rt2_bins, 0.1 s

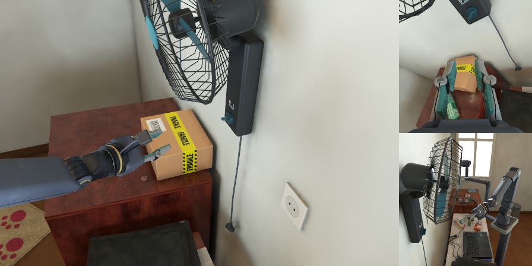R 569 -42 1234, 93 -22 -28, -35 -72 -59, 30. Camera 58 -368 1723, 73 32 -61, 41 -91 1

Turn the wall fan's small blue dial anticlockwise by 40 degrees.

0 140 129 125 131 118 118 174
